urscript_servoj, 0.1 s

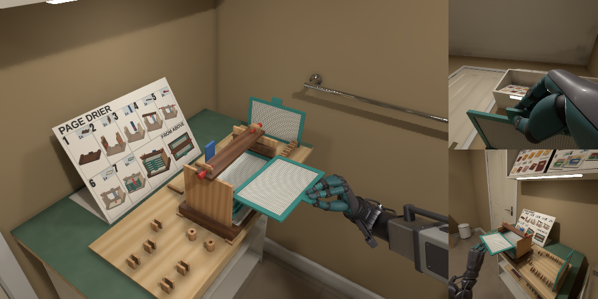R joints 32 60 65 -51 101 63, 572 -93 158, 66 75 3, 0 -4 100, 0, tips 15 38 121, 23 54 121, 7 54 123, -8 28 64, -17 31 56. Torso joints 661. Base. Camera 351 481 695, 54 -61 -57, -74 -67 2
servoj([0.5548, 1.0511, 0.065, -0.8953, 1.7557, 1.0919])
rq_move(254)
set_thumb([0.015, 0.038, 0.121])
set_index([0.023, 0.054, 0.121])
set_middle([0.007, 0.054, 0.123])
set_ring([-0.008, 0.028, 0.064])
set_little([-0.017, 0.031, 0.056])
set_torso([0.661])
set_base([0.000, 0.000, 0.0000])

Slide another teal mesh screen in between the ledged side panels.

servoj([0.5577, 1.0645, 0.078, -0.9076, 1.7739, 1.1228])
rq_move(255)
set_thumb([0.018, 0.062, 0.110])
set_index([0.021, 0.044, 0.117])
set_middle([0.006, 0.043, 0.117])
set_ring([-0.009, 0.028, 0.063])
set_little([-0.016, 0.031, 0.057])
set_base([0.000, 0.000, 0.0001])
